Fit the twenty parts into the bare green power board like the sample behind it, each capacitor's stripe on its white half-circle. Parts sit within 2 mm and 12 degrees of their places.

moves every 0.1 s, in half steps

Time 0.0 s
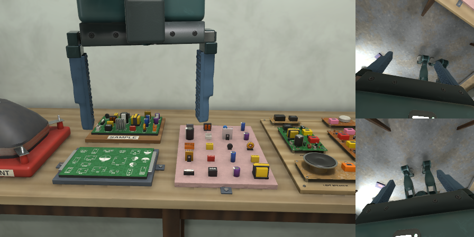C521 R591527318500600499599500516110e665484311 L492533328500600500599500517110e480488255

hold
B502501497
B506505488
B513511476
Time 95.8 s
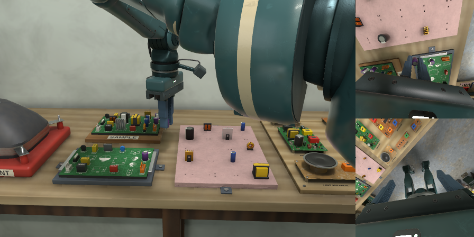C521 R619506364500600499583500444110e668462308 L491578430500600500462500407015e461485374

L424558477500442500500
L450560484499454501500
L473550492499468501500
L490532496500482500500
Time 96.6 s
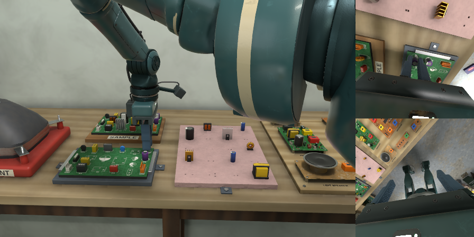C521 R619506364500600499583500444110e668462308 L481591427500600499494499400015e461486374

L500500500500500500500
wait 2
L501502501
L501504501
L500506500
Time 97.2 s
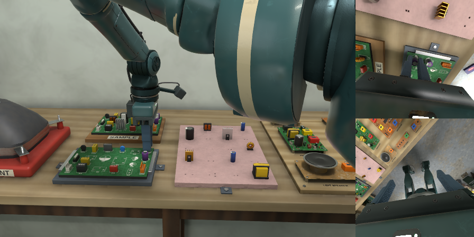C521 R619506364500600499583500444110e668462308 L482591427500600499494499400015e461487375

L500506500
L500508500
L500508500
L500506500
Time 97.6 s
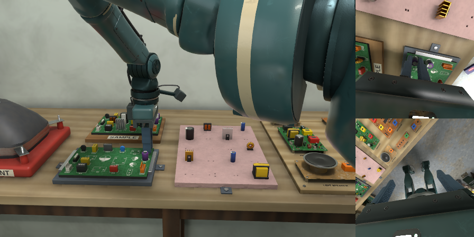C521 R619506364500600499583500444110e668462308 L482593427500600499494499400015e461488375

L500504500
hold
L500502500
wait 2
L500502500500500500510
L500502500500500500508
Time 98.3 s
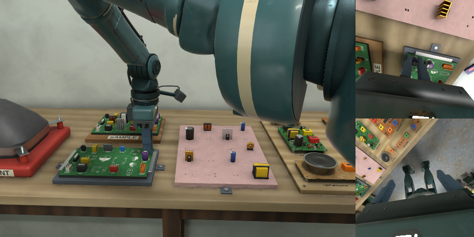C521 R619506364500600499583500444110e668462308 L482593427500600499494499400015e461488375

hold
hold
hold
hold
L500488500
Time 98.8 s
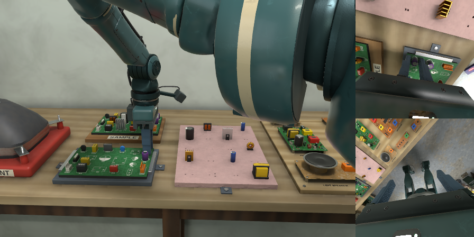C521 R619506364500600499583500444110e668462308 L482593427500600499494499400023e461488375

L500470500
L500440500
L504422504500500500507
L533434529
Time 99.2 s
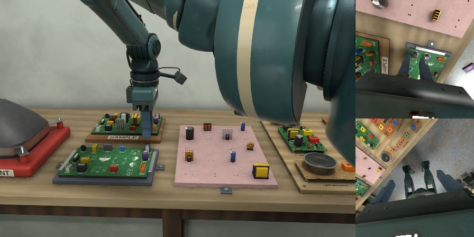C521 R619506364500600499583500444110e668462308 L482582428500600500494500400024e461482371

L562462556e507530534
L576486571
L577498572500500500500
L568500564
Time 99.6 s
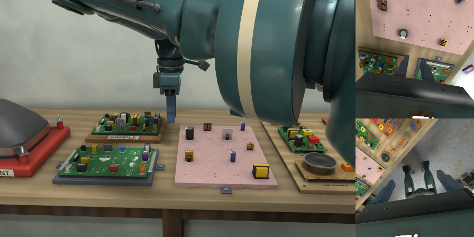C521 R619506364500600499583500444110e668462308 L499577443499600499494499400030e462495381

L554500551e509662535
L545500546e529660531
L548502548e555628541
L567506563
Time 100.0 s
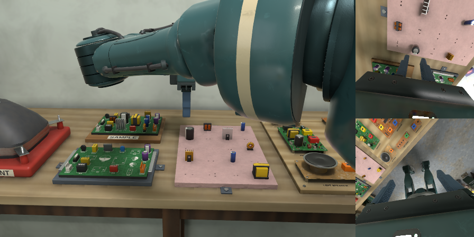C521 R619506364500600499583500444110e668462308 L509578454500600499494499400030e468527389

L579516571
L576532565
L558544552
L533544532
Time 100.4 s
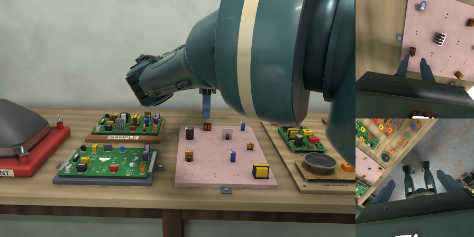C521 R619506364500600499583500444110e668462308 L524585466499600499494499400030e488539400

L514534515
L503518506
hold
hold
L500500500
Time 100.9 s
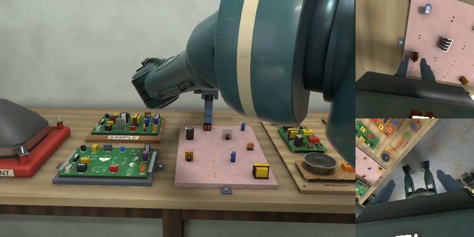C521 R619506364500600499583500444110e668462308 L525588467499600500494500400030e491541401

hold
hold
L500512500
L499526499
L501532499
